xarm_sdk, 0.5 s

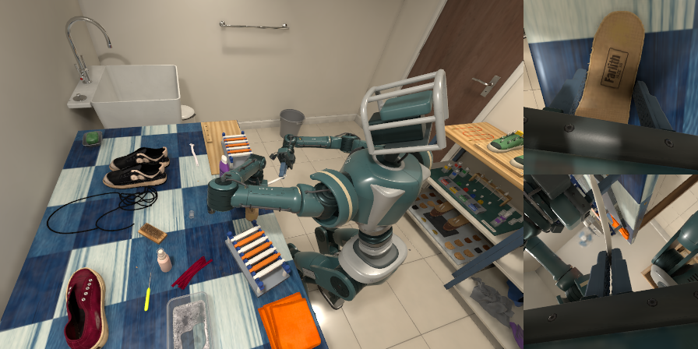R 351 133 845, -69 68 -23, -14 -44 -88, 5. L 330 295 755, -21 14 -97, 55 83 0, 61. Base. Camera -219 695 1594, 57 -45 -69, -54 -84 10
right.set_servo_cartesian([351.3, 132.6, 845.2, -104.6, 24.0, 39.4])
right.set_gripper_position(37)
left.set_servo_cartesian([330.4, 295.3, 755.4, 179.8, -14.8, 146.4])
left.set_gripper_position(468)
base.move(0.0, 0.0, 0.0)

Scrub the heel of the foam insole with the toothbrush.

right.set_servo_cartesian([349.1, 142.9, 829.6, -104.7, 23.9, 39.1])
right.set_gripper_position(0)
left.set_gripper_position(427)
base.move(0.1, -0.1, 0.0)
